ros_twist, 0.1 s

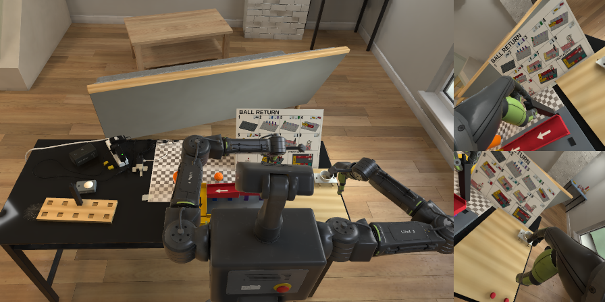R 404 -373 221, -2 0 -100, 100 -1 -2, 73, tips 15 3 125, 24 91 125, 6 90 125, -10 40 66, -21 39 60. L 520 -116 222, 0 0 -100, -100 1 0, 6, tips 15 -33 124, 15 -63 125, 6 -45 62, -10 -42 56, -22 -42 51. Base. Camera -424 151 1247, 70 -6 -71, -4 -100 5

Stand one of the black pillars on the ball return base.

right_twist: {linear: {x: 0.000, y: 0.000, z: 0.000}, angular: {x: 0.00, y: 0.00, z: 0.00}}
right_gripper: {position: 0.073}
right_thumb: {thumb_x: 0.000, thumb_y: 0.000, thumb_z: 0.000}
right_index: {index_x: 0.000, index_y: 0.000, index_z: 0.000}
right_middle: {middle_x: 0.000, middle_y: 0.000, middle_z: 0.000}
right_ring: {ring_x: 0.000, ring_y: 0.000, ring_z: 0.000}
right_little: {little_x: 0.000, little_y: 0.000, little_z: 0.000}
left_twist: {linear: {x: -0.002, y: 0.001, z: -0.131}, angular: {x: 0.00, y: 0.00, z: 0.00}}
left_gripper: {position: 0.000}
left_thumb: {thumb_x: 0.000, thumb_y: 0.000, thumb_z: 0.000}
left_index: {index_x: 0.000, index_y: 0.000, index_z: 0.000}
left_middle: {middle_x: 0.000, middle_y: 0.000, middle_z: 0.000}
left_ring: {ring_x: 0.000, ring_y: 0.000, ring_z: 0.000}
left_little: {little_x: 0.000, little_y: 0.000, little_z: 0.000}
cmd_vel: {linear: {x: 0.000, y: 0.000}, angular: {z: 0.00}}
